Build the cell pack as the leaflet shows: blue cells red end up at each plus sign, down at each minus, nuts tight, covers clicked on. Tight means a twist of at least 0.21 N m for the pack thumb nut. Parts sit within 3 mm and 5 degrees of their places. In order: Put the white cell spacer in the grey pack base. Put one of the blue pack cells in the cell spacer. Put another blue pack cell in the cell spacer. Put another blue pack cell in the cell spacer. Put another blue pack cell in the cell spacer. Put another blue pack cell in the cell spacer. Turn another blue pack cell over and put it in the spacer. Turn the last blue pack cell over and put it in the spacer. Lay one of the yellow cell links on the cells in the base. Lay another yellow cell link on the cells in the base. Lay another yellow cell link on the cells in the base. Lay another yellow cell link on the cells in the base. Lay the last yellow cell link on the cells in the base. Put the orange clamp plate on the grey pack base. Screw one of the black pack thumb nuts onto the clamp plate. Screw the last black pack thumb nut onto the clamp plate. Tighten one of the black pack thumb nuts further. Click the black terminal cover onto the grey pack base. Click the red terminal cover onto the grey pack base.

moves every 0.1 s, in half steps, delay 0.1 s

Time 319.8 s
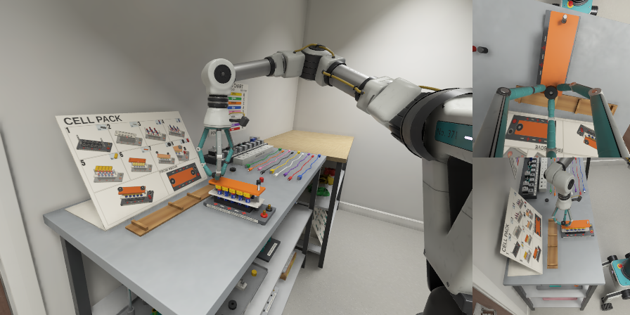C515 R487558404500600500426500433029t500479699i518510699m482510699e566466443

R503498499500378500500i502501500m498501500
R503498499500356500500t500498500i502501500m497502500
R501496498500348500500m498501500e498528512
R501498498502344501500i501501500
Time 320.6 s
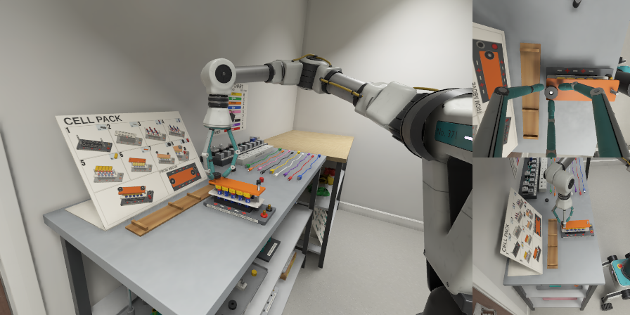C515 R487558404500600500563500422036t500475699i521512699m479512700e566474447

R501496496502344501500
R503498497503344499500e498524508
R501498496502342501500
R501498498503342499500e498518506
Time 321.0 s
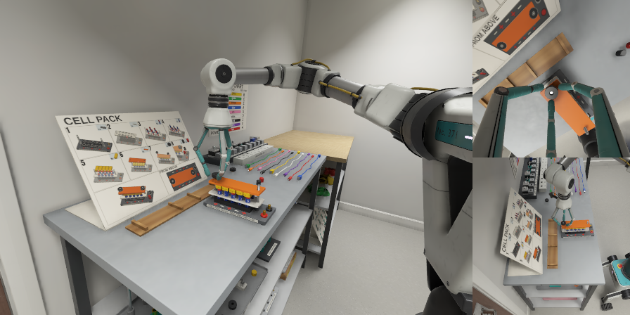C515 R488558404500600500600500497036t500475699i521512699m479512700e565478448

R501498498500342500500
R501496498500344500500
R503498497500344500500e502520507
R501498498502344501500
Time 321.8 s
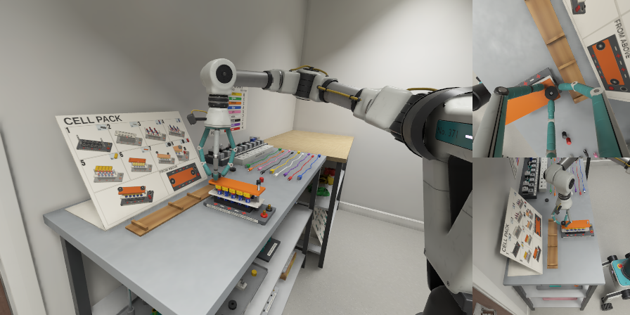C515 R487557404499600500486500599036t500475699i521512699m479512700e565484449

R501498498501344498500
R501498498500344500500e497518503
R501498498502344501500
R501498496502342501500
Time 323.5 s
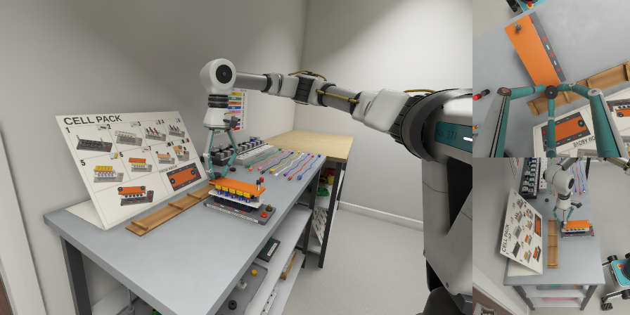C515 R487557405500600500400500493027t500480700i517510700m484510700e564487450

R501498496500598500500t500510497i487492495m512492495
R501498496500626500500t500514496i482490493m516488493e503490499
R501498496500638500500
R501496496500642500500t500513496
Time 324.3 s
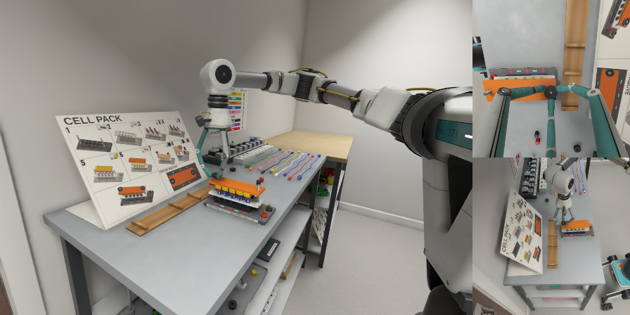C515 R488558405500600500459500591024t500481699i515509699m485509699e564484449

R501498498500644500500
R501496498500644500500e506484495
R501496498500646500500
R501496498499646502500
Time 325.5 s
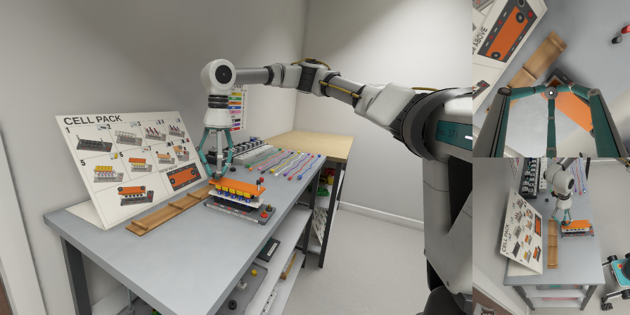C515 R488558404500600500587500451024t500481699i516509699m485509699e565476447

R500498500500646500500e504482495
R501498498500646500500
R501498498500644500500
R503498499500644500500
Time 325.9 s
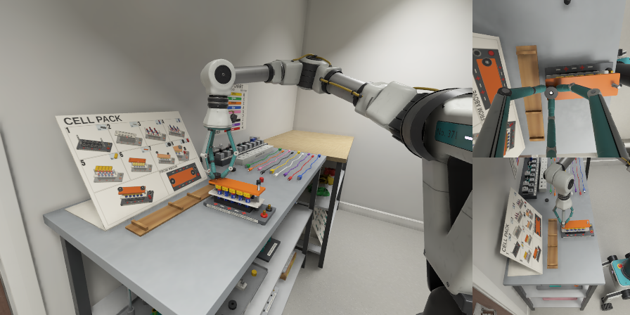C515 R487558404500600500535500406024t500481699i516509699m485509699e565474446

R503498499500644500500e503476490
R503496499500644500500m514487494
R503498499500638500500
R503498499500600500500
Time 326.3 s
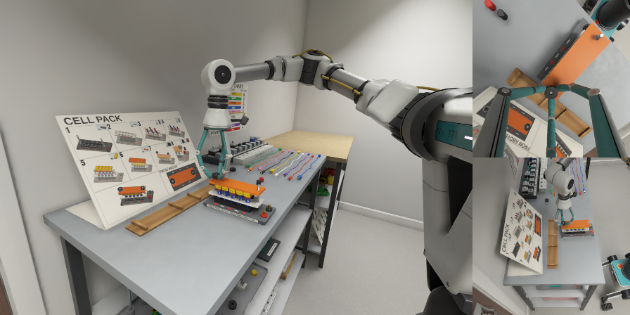C515 R487558404500600500458500409024t500481699i516509699m485509699e566470445

R503498499500558500500
hold
hold
hold
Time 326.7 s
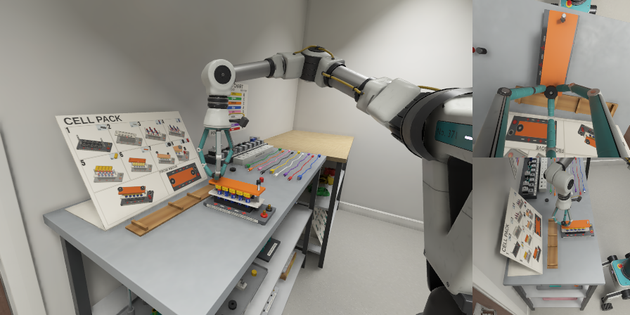C515 R487558405500600500423500436024t500481699i516509699m485508699e566468444

hold
R503496499500498500500t500506498i492494497m507494497
R503496499502496501500t500499500i500500501m500500501
R503496499502488501500i501500500m499500500
R501498498502476501500t500499500i501500500m499500500
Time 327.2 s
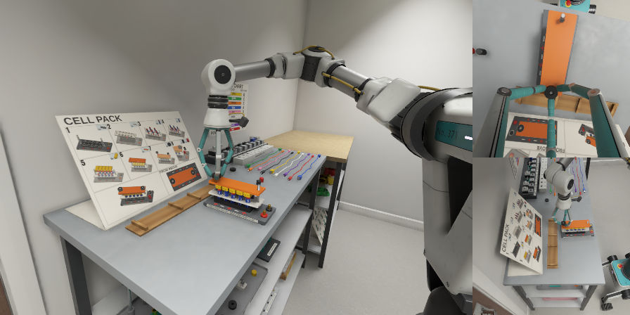C515 R487558405500600500423500436025t500480699i516510700m484509700e566468444

R501498498500436500500t500498500i501500499m498500499
R501498498501396498500t500497500i502500499m498501499
R503496499501364498500i503501500m498502500e500526513
R501498496500350500500i502501500
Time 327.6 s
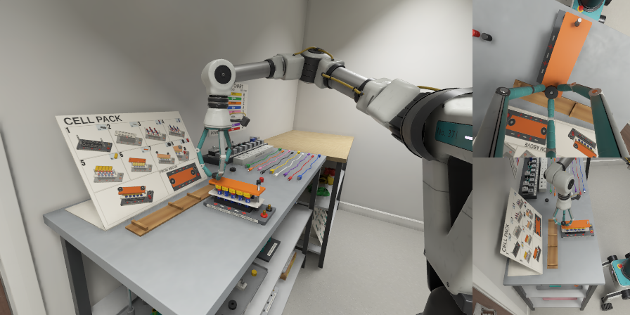C515 R487558405500600500452500412031t500477699i519511699m481510699e566471445

R501496496500344500500i502501500m497502500
R501496496500344500500t500499500e499524510
R501498496502344501500
R501498498502344501500
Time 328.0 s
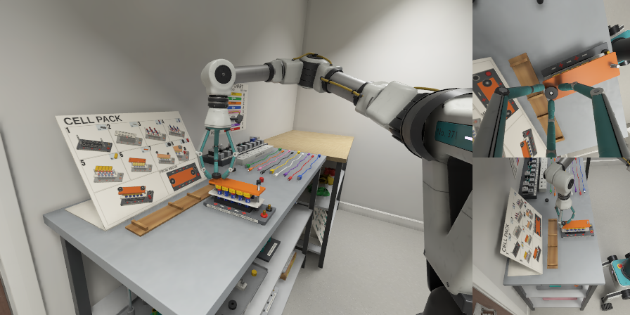C515 R488558405500600500534500406036t500476699i521512699m479512699e566474446

R503498497502342501500
R501498498501342498500e501520509
R503498499501342498500
R501496496500342500500
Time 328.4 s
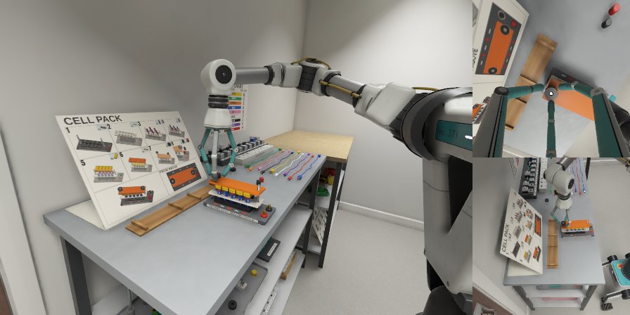C515 R488558405500600500590500456036t500476699i521512699m478512699e565477448

R501496496502342501500
R501498496502342501500e500524508
R501498498502344501500
R501498496501344498500e500516506
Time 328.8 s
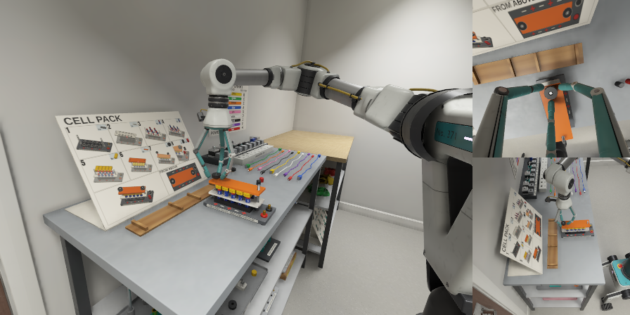C515 R488558405500600500586500550036t500476699i521512699m478512699e565481449

R501498498501344498500
R501498498500342500500
R501498496500342500500e498518506
R503498499500342500500
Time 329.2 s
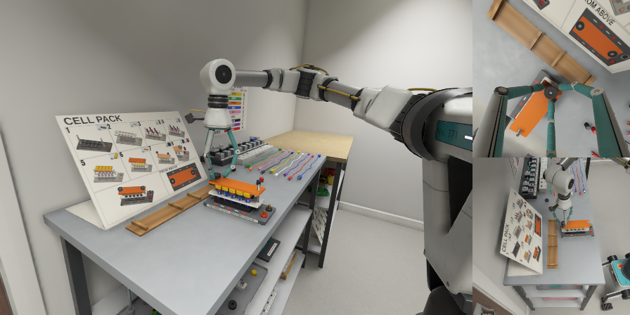C515 R487558405500600500518500598036t500476699i521512699m478512699e565484449

R503496497500342500500
R501498496503342499500e497518503
R501498498502344501500
R501498496503344499500e497510501
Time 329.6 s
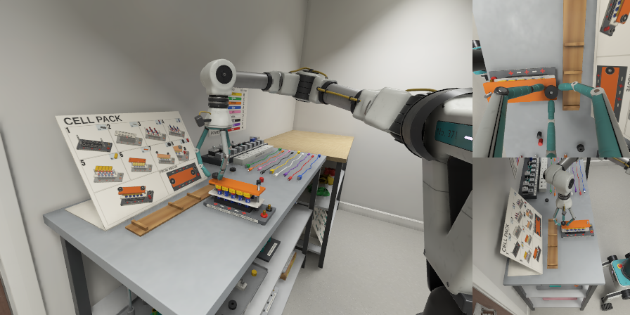C515 R488558405500600500436500577036t500476699i521512699m478512699e564486450

R501498496501344498500
R501496498501350498500
R501498498500390500500
R501498498500438500500
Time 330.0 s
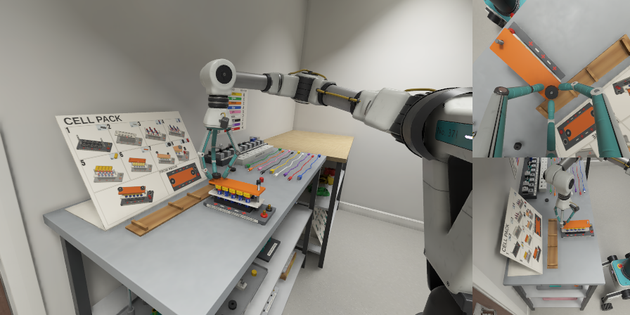C515 R488558405500600500401500512036t500476699i521512699m478512699e564487450

hold
hold
hold
hold
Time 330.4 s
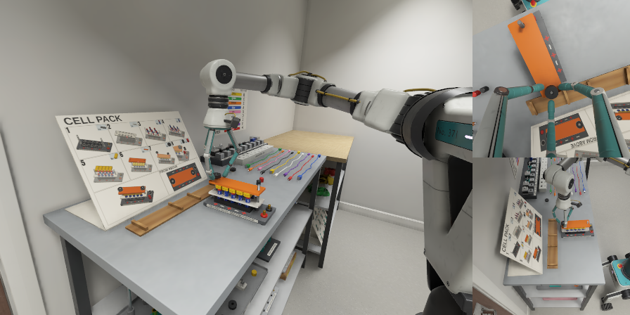C515 R488558405500600500401500485036t500476699i521512699m478512699e564488450

Rt500503500i496498500m504498500
R502498494500504500500
R502498494500508500500t500503500i496498500
R502498494500512500500t500503500i496498500m503498500
R501498496500518500500t500503500i496498500m503498500
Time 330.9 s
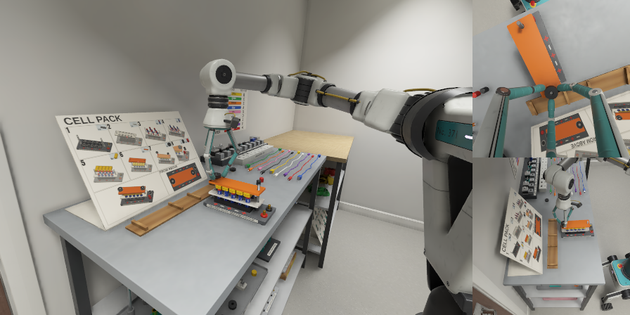C515 R488558404500600500401500488028t500479699i517510699m482510699e564488450

R501498498500530500500t500499500i501500500m499500500
R501498498500564500500t500503499i494496498m506497498e503490499
R501498498500602500500t500509497i487493495m512493495
R501496496500630500500t500513496i482490494m517490494
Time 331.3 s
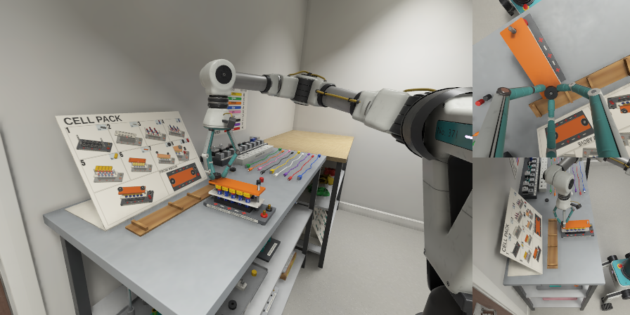C515 R487558404500600500400500510026t500480699i517508699m484511699e564487450

R501496496499644502500t500510497i485494495m512490495
R503496499499648502500t500507498i488496496m509491496
R503496499500648500500e504486499
R503496497500650500500
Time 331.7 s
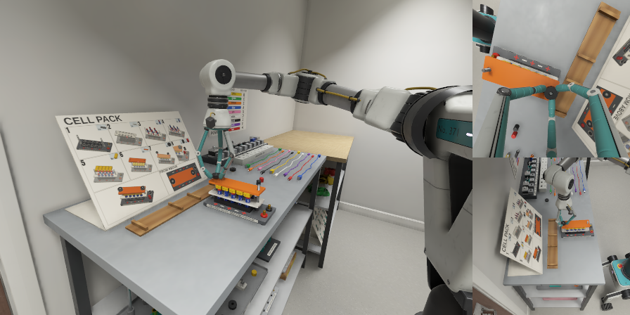C515 R487558404500600500436500577024t500481698i516508699m484511699e564486450

R501496496500650500500t500508498i487495496m510490496
R503496497500650500500t500509498i485494495m512489496
R503496497500650500500t500511497i484493494m513488495
R503496497500650500500i483493494m514487494
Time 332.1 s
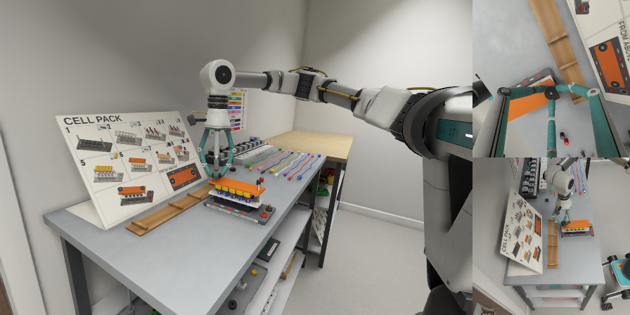C515 R487558405500600500503500600024t500481698i516508699m484511699e564484449

R501496496500650500500e504480495
R501496496502650501500
R501496496502650501500
R501498496501650503500e505484497
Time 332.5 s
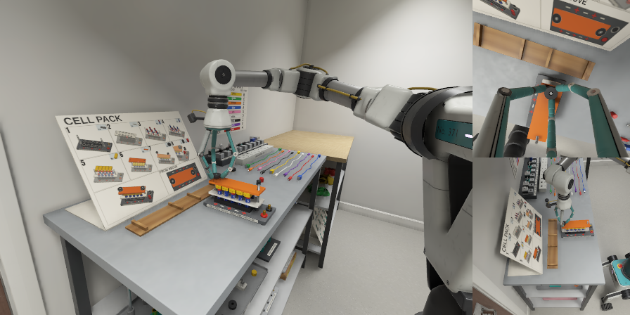C515 R487558405500600500582500557024t500481698i516508699m484510699e564480448

R501496496499650502500
R501496496499648502500e506480495
R501496496500648500500t500507498i488497496m509490496
R501496496500650500500t500508498i487496496
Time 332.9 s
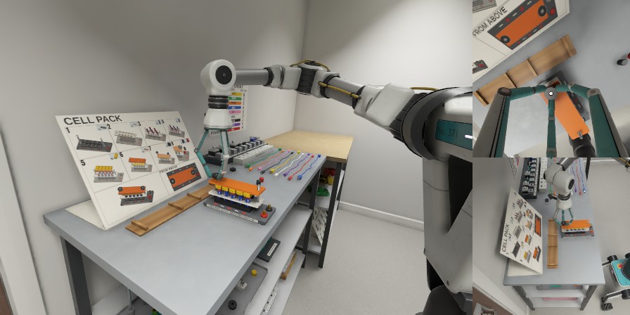C515 R488558405500600500599500488024t500481698i516508699m484510699e565478448

R501498496500650500500t500507498i488497496
R499498496499650502500t500508498i487496496e504482495
R499498496499650502500t500510497i486495495m512489495
R499496496499650502500t500511497i484494495m513488495
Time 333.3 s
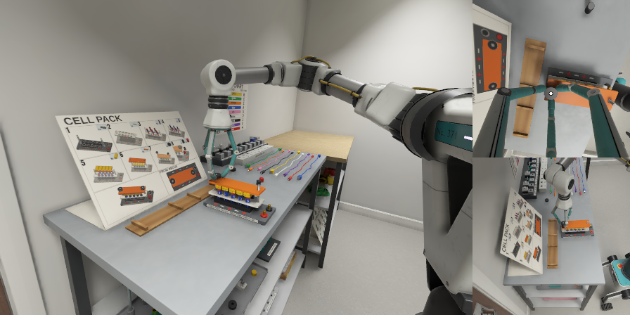C515 R488558405500600500559500419024t500481699i515509699m484510699e565475447

R499498497500642500500t500512496i483493494m514488494
R499498497500604500500e502486494
R499496497500560500500
hold
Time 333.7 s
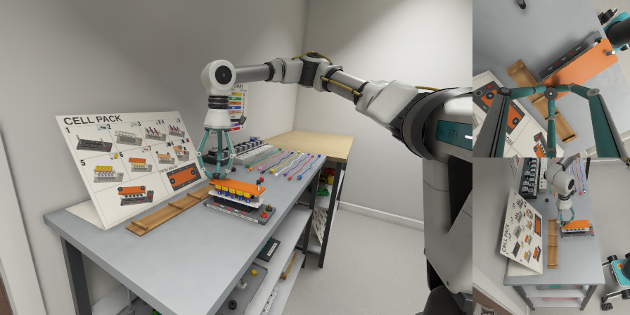C515 R488558404500600500486500401024t500481698i515508699m484510699e565472445

R501496498
hold
hold
Rt500506498i492497497m507494497
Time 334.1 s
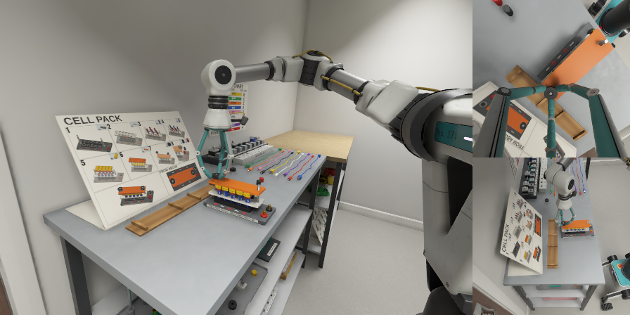C515 R488558404500600500476500403026t500479699i517509700m483510699e566471445

Rt500499500i500500501m501500500
Ri501500500m499500500
Rt500499500i501501500m499500500
Rt500498500i501501499m498501500
Rt500498500i502502500m498501500
Rt500497500i502502500m497501500
Rt500499500i503502500m497501500
Rt500499500i503502500
Rt500499500m498501500
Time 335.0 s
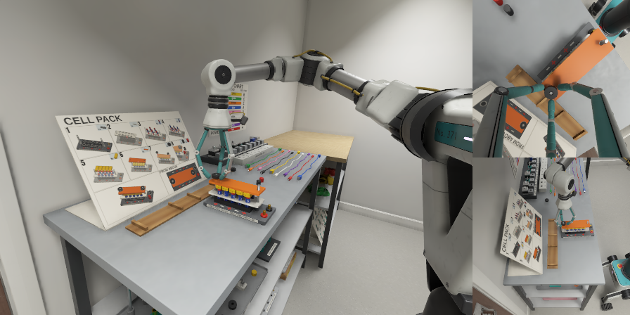C515 R488558404500600500476500403035t500476699i520511699m479512699e566471445

hold
Rt500499501
Rt500499501
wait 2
R502482501500498500500i501501500
R502466507500492500500
R504462526500474500500
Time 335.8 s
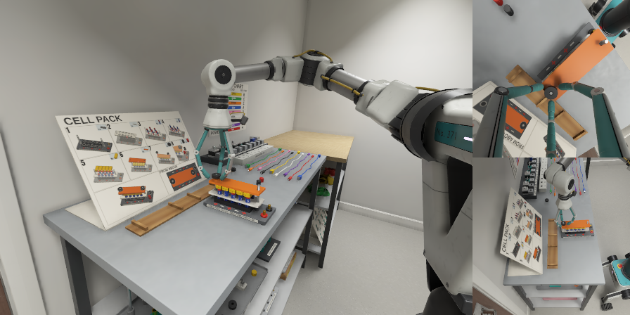C515 R488557405500600500476500403039t500474700i522513699m478513699e566470445

R510470549500452500500
R515486574500430500500
R517496593500416500500
R519504602502406501500e546534533
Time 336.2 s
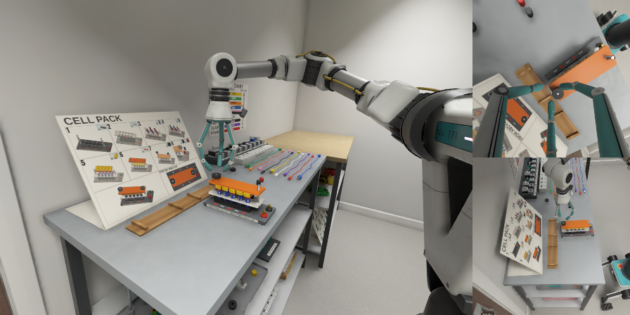C515 R489553413500600500503500400039t500474700i523513699m478513699e572473449

R520508605502402501500e547534531
R519512606502400501500e542534528
R519516606503400499500e537534524
R519518608503400499500
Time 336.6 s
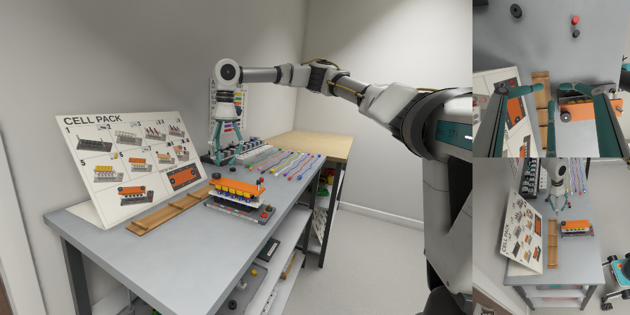C515 R491554428500600500548500412039t500474700i523513699m478513699e578477453

R519520606502400501500
R519520606502400501500
R519522606502400501500
R519524606502400501500
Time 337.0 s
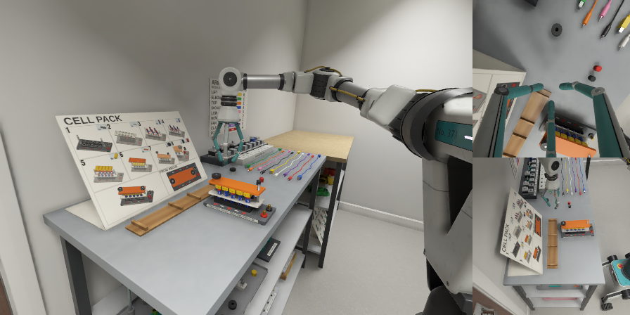C515 R495558448500600500590500456039t500474700i523513699m478513699e585484457

R520526605502400501500e518524510
R519528606502400501500
R520530605502402501500
R518532598502408501500
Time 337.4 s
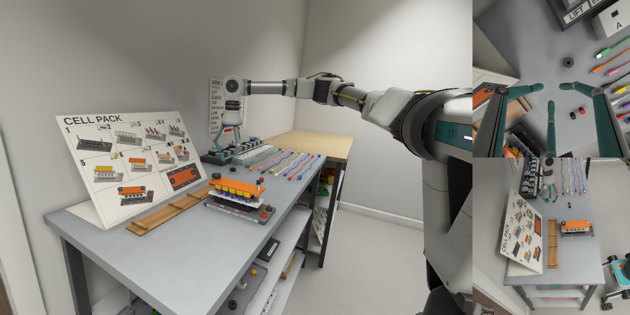C515 R498563465500600500600500510039t500474700i523513699m478513699e587488458

R516534584502420501500
R513534560502442501500
R508532536502464501500
R504522516502482501500
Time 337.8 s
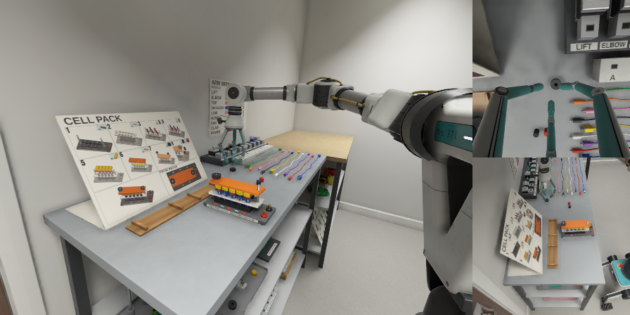C515 R500568478500600500588500547039t500474700i523513699m478513699e588491459

hold
hold
hold
hold
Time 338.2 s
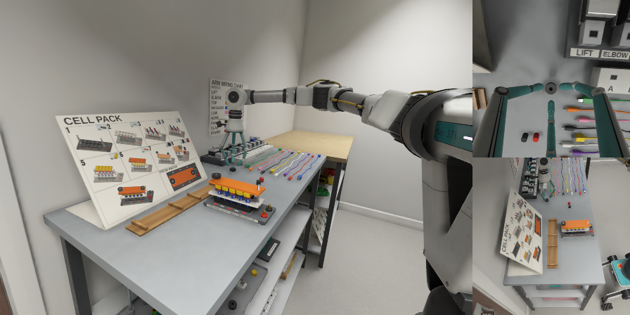C515 R500571480500600500584500554039t500474700i523513699m478513699e588492459

hold
hold
R504496495
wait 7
R499512497
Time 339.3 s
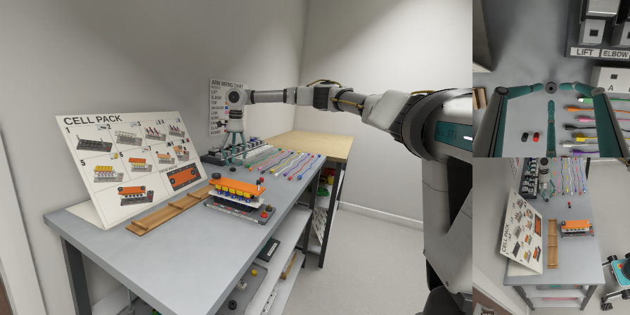C515 R500571480500600500584500554039t500474700i523513699m478513699e588492459

R499524497501500498500
R499536497
R501534498
R501522496
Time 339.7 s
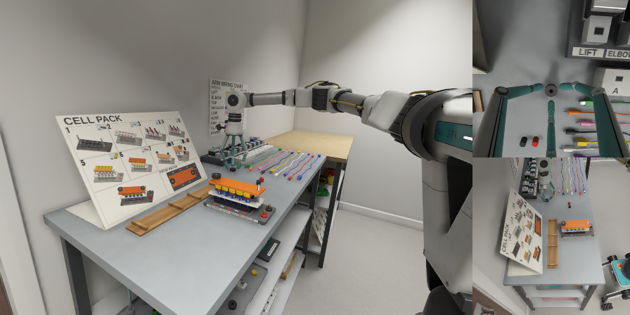C515 R500575480500600500584499554039t500474700i523513699m478513699e587493459

R503510497
hold
hold
hold
Rt500505500i496498500m504498500
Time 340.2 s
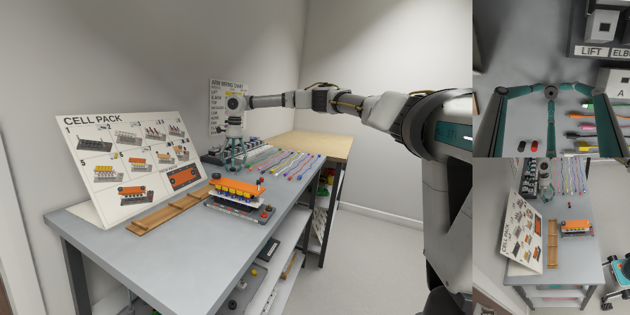C515 R500578480500600500584499554039t500474700i523513699m478513699e587495459

hold
Rt500505500i496498500
Rt500505500i496498500m504498500
Rt500505500i496498500
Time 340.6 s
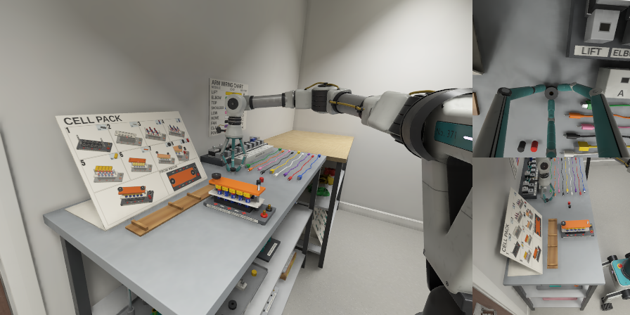C515 R500578480500600500584499554029t500480700i518511699m481511699e587495459

Rt500501500i496497500m499500500
Rt500505498i494496498m506496498
Rt500513495i485491494m516490494
Rt500516495i483490493m520489493
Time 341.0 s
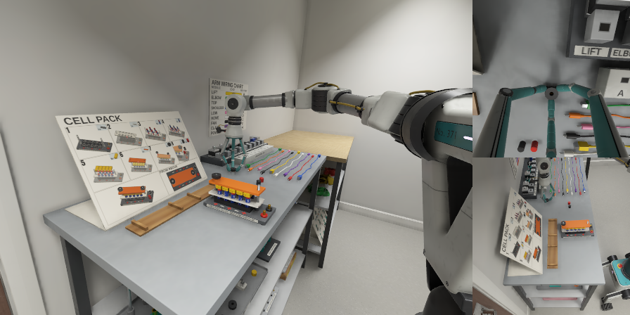C515 R500578480500600500584499554024t500483699i516510699m483510699e587495459

Rt500514495
Rm518488493
hold
Rt500513496m518487493
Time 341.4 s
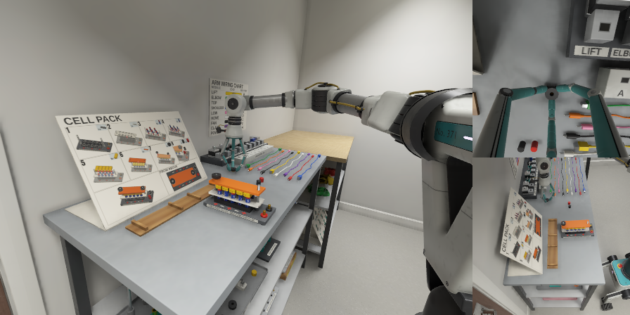C515 R500578480500600500584499554024t500484699i515510699m483511699e587495459

hold
hold
R501490490500492500500
R504482480500484500500
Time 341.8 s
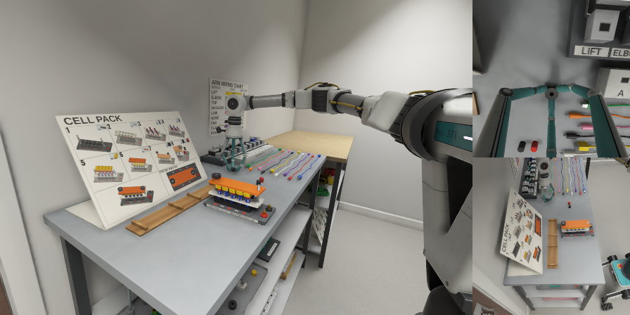C515 R500578480500600500584499554024t500484699i515510699m483511699e587495459

R509472459500464500500
R514468440500448500500
R518468420500430500500e524486503
R519468410498420499500
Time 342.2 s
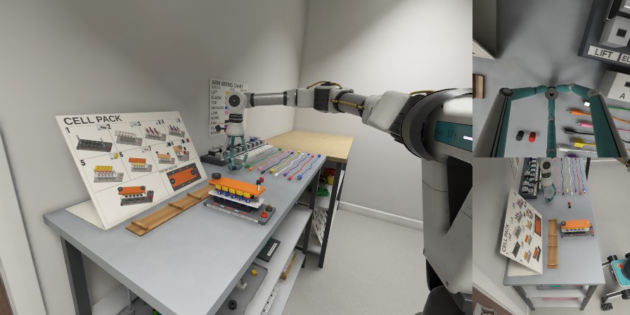C515 R502574472500600501568499573024t500484699i515510699m483511699e590493460

R519468403498414499500
R522468402498412499500
R522468402498412499500t500514496i482491493m519486492
R522470402500412500500
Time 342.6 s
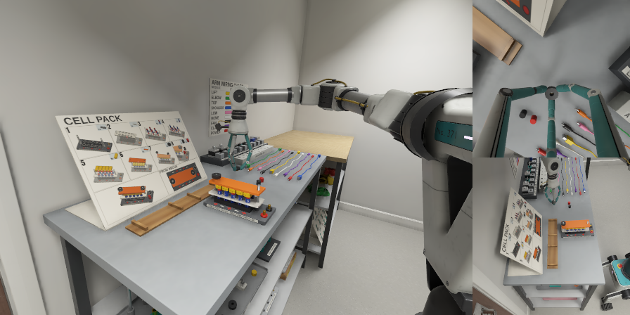C515 R505569457500600500526500597024t500483699i515510699m483510699e594491460

R520470401500412500500t500515495i481490492m521486491
R520470401500412500500m522486491e503488497
R522470400499412497500t500516495i481489493
R522470400499412497500m523486491
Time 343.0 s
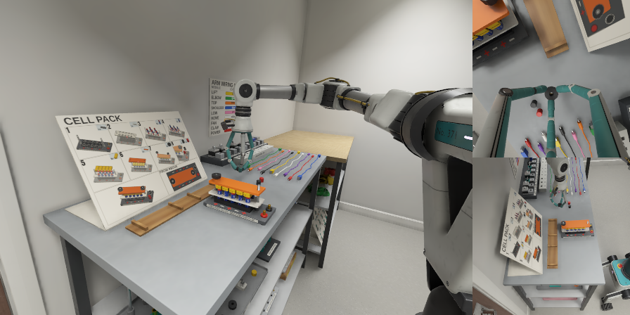C515 R507565444500600501483499599023t500483699i514510698m483510699e595491460

R522472400499412497500i481488492m524486490
R522472402498412499500t500517495i480488492m524485490
R522472402498412499500
R522472402498412499500e487488496
